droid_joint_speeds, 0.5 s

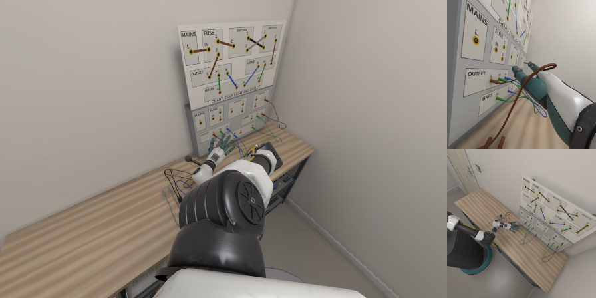R joints -45 54 91 -20 -101 163, 99 -705 153, 2 -81 -59, -55 -50 67, 49, tips 68 88 87, 34 146 93, 6 157 97, -22 146 96, -49 124 82. Torso joints 462. Base. Head -84 43. Camera -3 -89 750, 8 -73 -68, -99 -10 0

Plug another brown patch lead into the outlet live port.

[-0.14, -0.26, 0.22, -0.21, 0.07, 0.03, 0.49, 0.000, 0.000, 0.000, 0.000, 0.000, 0.000, 0.000, 0.000, 0.000, 0.000, 0.000, 0.000, 0.000, 0.000, 0.000, 0.000, 0.000, 0.000, 0.000, 0.00, 0.00]
